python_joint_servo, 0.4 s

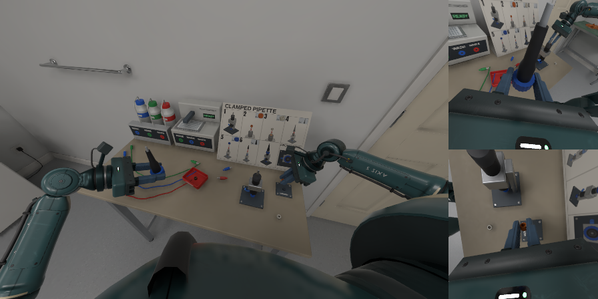R joints 2 71 -17 110 -98 62 -49, 400 -341 105, 24 36 -90, 92 -37 9, 14. L joints 16 29 -10 111 85 -72 132, 455 104 227, 26 -88 -39, -96 -28 -1, 40. Torso joints 485. Base. Camera 110 -21 599, 71 -18 -68, -25 -97 0
right.servo_j([0.034, 1.244, -0.294, 1.918, -1.708, 1.087, -0.860])
right.gripper.move(0.014)
left.servo_j([0.273, 0.502, -0.180, 1.933, 1.484, -1.254, 2.299])
left.gripper.move(0.040)
torso.move(0.485)
base.move(0.000, 0.000, 0.000)

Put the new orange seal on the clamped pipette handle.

right.servo_j([-0.307, 1.308, -0.011, 1.974, -1.409, 0.806, -0.980])
right.gripper.move(0.012)
left.servo_j([0.271, 0.502, -0.180, 1.933, 1.483, -1.253, 2.298])
left.gripper.move(0.001)
